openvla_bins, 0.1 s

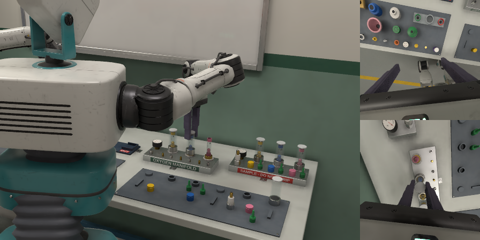R 42 57 1505, -3 94 34, -65 24 -72, 31. L -417 -26 1296, -3 94 34, 100 6 -8, 128. Base. Camera 1435, 3 -94 -34

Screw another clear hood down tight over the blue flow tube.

128 128 128 127 166 142 50 128 128 128 128 128 128 255 128 128 128
